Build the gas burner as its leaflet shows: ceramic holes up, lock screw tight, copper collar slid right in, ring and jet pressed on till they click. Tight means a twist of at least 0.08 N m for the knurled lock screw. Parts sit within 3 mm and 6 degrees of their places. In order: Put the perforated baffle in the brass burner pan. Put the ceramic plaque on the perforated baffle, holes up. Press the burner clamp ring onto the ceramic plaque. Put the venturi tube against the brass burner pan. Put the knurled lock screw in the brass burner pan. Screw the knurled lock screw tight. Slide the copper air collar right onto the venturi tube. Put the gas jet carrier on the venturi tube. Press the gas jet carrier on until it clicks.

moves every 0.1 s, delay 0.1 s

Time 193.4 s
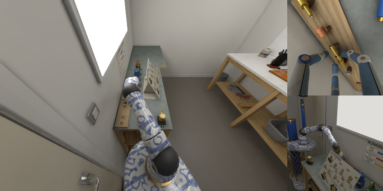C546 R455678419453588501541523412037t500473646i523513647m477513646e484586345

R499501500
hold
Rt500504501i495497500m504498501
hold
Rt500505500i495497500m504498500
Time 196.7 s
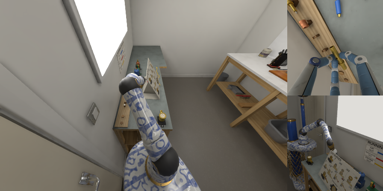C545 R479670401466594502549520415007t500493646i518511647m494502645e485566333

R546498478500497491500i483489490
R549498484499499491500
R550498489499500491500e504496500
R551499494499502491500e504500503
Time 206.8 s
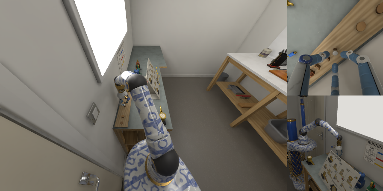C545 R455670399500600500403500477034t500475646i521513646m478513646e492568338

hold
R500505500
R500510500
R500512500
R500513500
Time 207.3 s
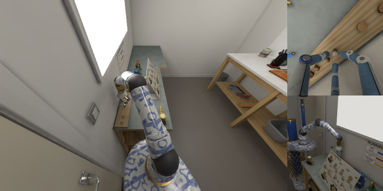C546 R455674399500600500403500477034t500475646i521513646m478513646e492570339

R500512500
R500510500
hold
hold
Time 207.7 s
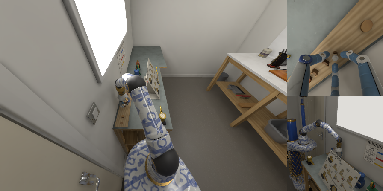C546 R455678399500600500403500477034t500475646i521513646m478513646e491572341

hold
R500500500t500505500i496497500m504498500
hold
Rt500505500m504498500
Rt500505500i496498500m504497500
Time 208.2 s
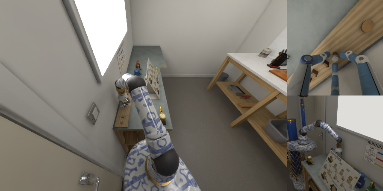C545 R455678399500600500403500477025t500480646i518510646m482511647e491572341

Rt500505500i496498500m504497500
Rt500505500i496498500m504497500
Rt500505500i496498500m504498500
Rt500505500i496497500m505498500
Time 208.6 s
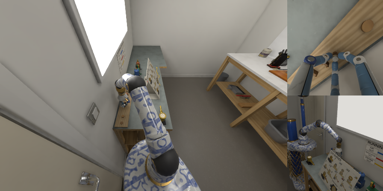C545 R455678399500600500403500477016t500485647i514508647m486508647e491572341

Rt500501499i499499499m501500499
Rt500506496i491495495m508495495
Rt500512493i484491490m516491490
Rt500516492i480488487m520488487
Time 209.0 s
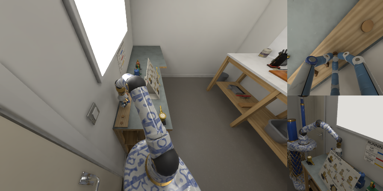C546 R455678399500600500403500477013t500486646i513508646m487507646e491572341

Rm519489488
hold
hold
R501494500
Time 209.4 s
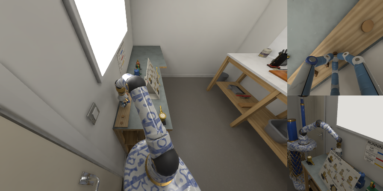C546 R455678399500600500403500477012t500487646i513507646m488507646e491572341

R503487499
R512482497500498500500
R523480494500495500500
R537482491500492500500
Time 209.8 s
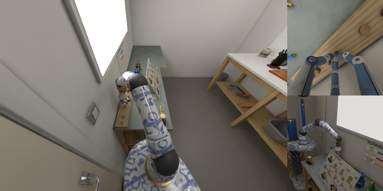C546 R463670397499600500404500472012t500487646i513507646m488507646e496565338

R546486488499490500500
R551489487499490499500
R552490487499490499500
R552491487499489500500
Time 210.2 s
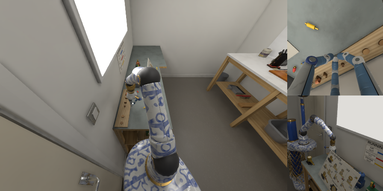C545 R485665391500600500410500457012t500487646i513507646m488507646e509554332

R552491487499489500500
R552492486499491499500
R552493486499492499500
R552494487499493500500i480490487
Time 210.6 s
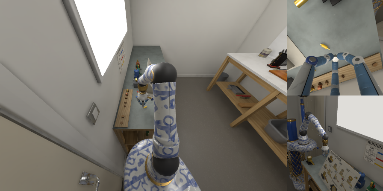C545 R505662386500600500416500446012t500487646i513507646m488507646e521547325

R553495487499493500500
R552496486499493499500
R551497487500493499500
R546498488500494500500
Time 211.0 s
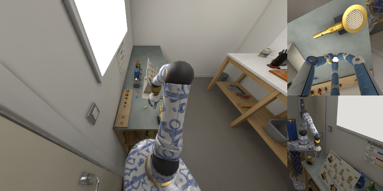C545 R531661379500600500423500436012t500487646i512508646m487507646e531544319

R539500490499495500500
R526503494499497499500
R514506497
hold
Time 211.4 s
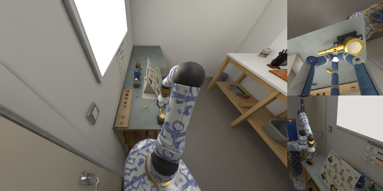C545 R541662376500600499426499433012t500487646i512508646m487507646e537544318

R501501499
hold
hold
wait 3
R500504501
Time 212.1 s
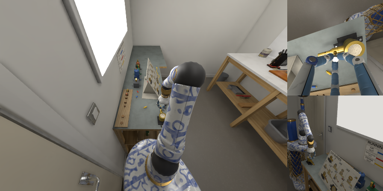C545 R541662376501600499426500433012t500487646i512508646m487507646e536544318

R500508501
R499508501
R499507500
R500506500e498502504
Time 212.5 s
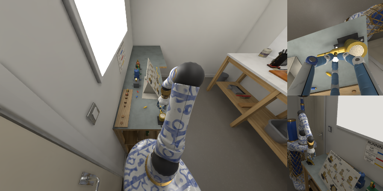C545 R541666376501600499425500433012t500487646i512508646m487507646e537545320

R500505500e498501504
Re499500502
hold
hold
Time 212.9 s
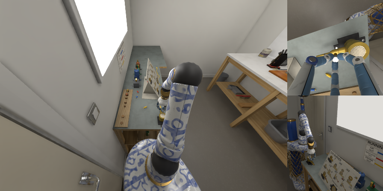C545 R541667376500600499426500433011t500487646i512508646m487507646e536546321

R500501500500523500500
R500501500500546500500
R500501500500553499500
R500501500500554499500
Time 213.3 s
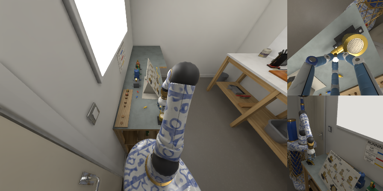C545 R541667376500600499400500492011t500487646i513507646m488507646e533545321

R500501500500554499500
R500501500500555499500
R499501501500555499500
R499501501500555499500
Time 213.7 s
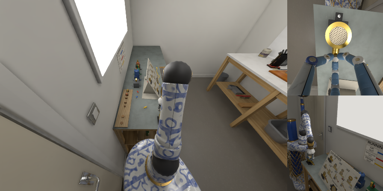C545 R541667376500600499420501560012t500487646i513507646m488507646e527545323

R500501501500554499500
R500501501500554499500
R500501501501555499500
R500501501501555500500
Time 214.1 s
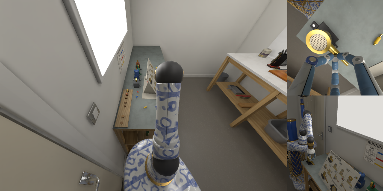C545 R541667376500600499491501600011t500487646i513507646m488507646e520546324

R500501502500555500500e482505504
R500501502500555499500
R500501502500554499500
R500501502500555499500i481491489m519491489
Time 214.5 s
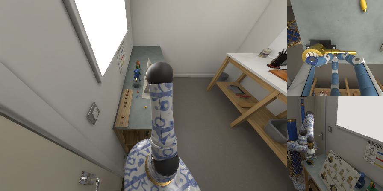C545 R541667376500600499575501566012t500487646i512507645m487506646e513547325

R500501502500555499500
R500500502501554499500
R500501502501554499500
R501501502500555499500
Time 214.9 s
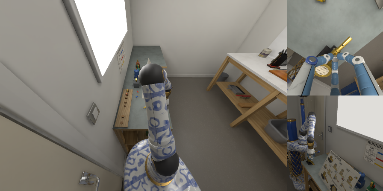C545 R541667376500600499599500490012t500487646i512507646m487507646e506550327

R501501502500555499500
R501501502500555499500
R501501501500555499500
R501501501501551499500
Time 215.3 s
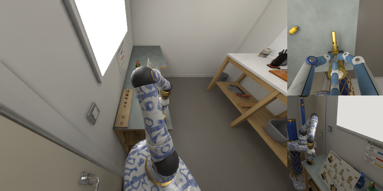C545 R541667376500600499560499420012t500487646i512507646m487507646e498554328

R501500501501531499500
R501500501500511500500
Re496503503
hold
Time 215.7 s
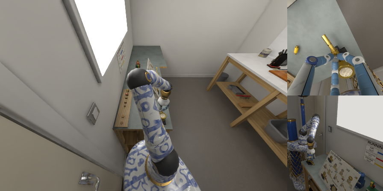C545 R541667376500600499544499410012t500488646i512508646m487507646e495556329

hold
Rt500511494i486491491m515492491
R500500500500496500500t500504498i495497497m505497497
R500499500500477500500t500499500i501500500m499500500
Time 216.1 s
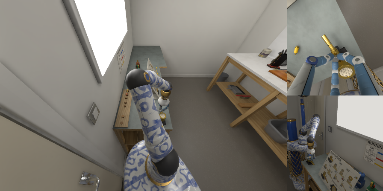C545 R541667376500600499546499411012t500487646i513508646m487508646e495556329

R501498500500457500500t500499500i501500500m499501500
R501497500500448501500t500498500i502500500m499501500
R500497500500446501500t500498500i502501500m499502500
R500498500500446501500t500497500i502502500m498502500
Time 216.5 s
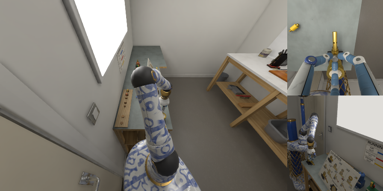C546 R541666376500600499594500466018t500484646i514509646m484509647e502551327

R500499500500447501500t500498499i501501500
R500500500500446501500t500498500m500501500
R500500500500446501500t500498500i501500500
R500499500500446501500m500500499
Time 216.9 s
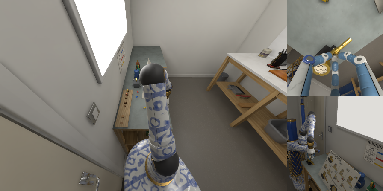C545 R541666376500600499588501547021t500482646i515510646m483510647e510548325

R500499500500447500500i502500500m499500500
R500500500500447500500m499500500
R500500500500446501500
R501499500500446501500
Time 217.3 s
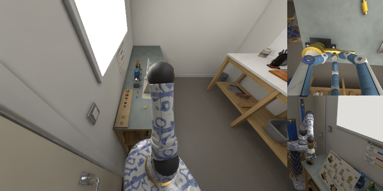C545 R541666376500600499525500597023t500481646i517510646m483510646e517546323

R500500500499446501500
R500500500499446501500
R500500500500447501500
R500499499500447501500
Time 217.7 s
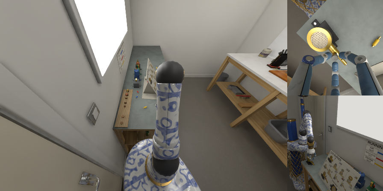C546 R541666376500600499446501584023t500481646i517510646m483510646e524545322

R500499499500446501500
R500500500500447501500e510500498
R500500500500447500500
R500500500500446500500
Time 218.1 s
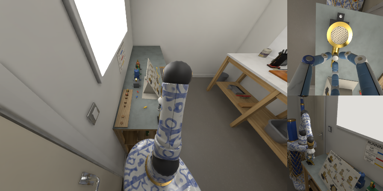C546 R541666376500600499401500516023t500481646i517510646m483510646e529545321

R501501500500446501500
R501502500500446501500
R500503500500450501500t500502500i498499500m502499500
R499502500500470500500t500504500i496498500m504498500
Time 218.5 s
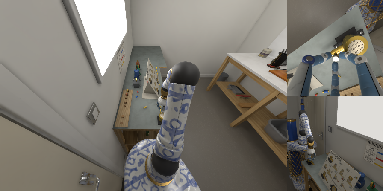C545 R541667376500600499423499436022t500482646i517509646m483510646e535545321

R500500500500490500500t500504500
Rt500504500i496498500m504498500
Rt500504500i496498500m504497500
Rt500504500i500501500m499500500
Rt500503498i495497497m505497497
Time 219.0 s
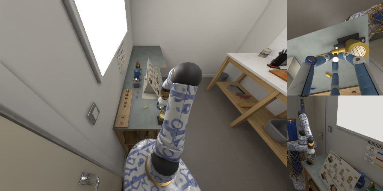C545 R541667376500600499426499433015t500486647i514508647m486508647e536545321

Rt500508495i487493492m513493492
Rt500513492i481489488m520489488
Rt500514492i480488487m520488487
Ri481489488m520489488
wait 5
R500498500
hold
hold
R500499500500523500500
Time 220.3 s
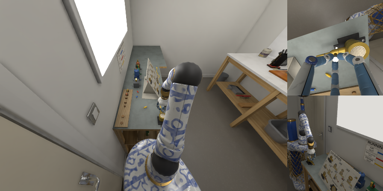C546 R541667376500600499422499437012t500487645i513507646m487507646e536545321

R500499500500546499500
R500499500500553499500
R500499500500554499500
R500499500500554499500i479492488m517488488
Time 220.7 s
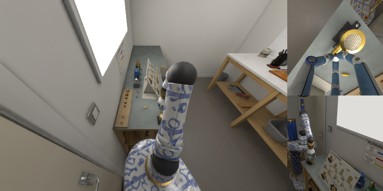C545 R541667376500600499400500503012t500487645i514505646m489508646e531545322

R500499499500554499500
R500499499500554499500
R500499500500554499500
R500499500500554500500i478493488
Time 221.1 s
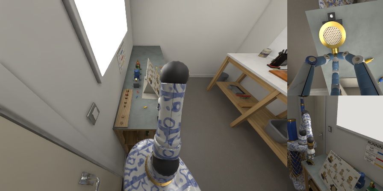C545 R541667376500600499435501576012t500487645i514505646m489508646e525545323

R499499500500553500500
R499499500500553499500e482502502
R499499500500554499500
R499499500500554499500
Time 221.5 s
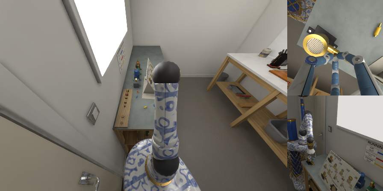C545 R541667376500600499512501599012t500487646i513506646m488507646e518546324

R500499500500554499500
R500499501500554499500
R500499501500554499500i479494488
R500499500500553499500
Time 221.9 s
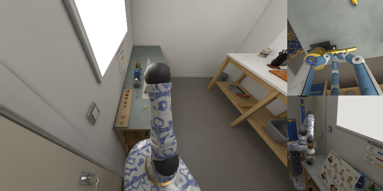C545 R541667376500600499587501549012t500487646i513506646m488507646e511548325

R500499500500554499500
R500499501500554499500
R500499501500553499500e479508504
R500499500500553499500
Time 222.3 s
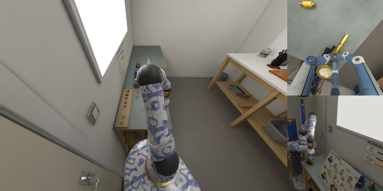C545 R540667376500600499598500478012t500487645i512507646m487507646e503551327

R500499500500553499500
R501499500500553499500
R500499500500550499500
R500499500500531499500
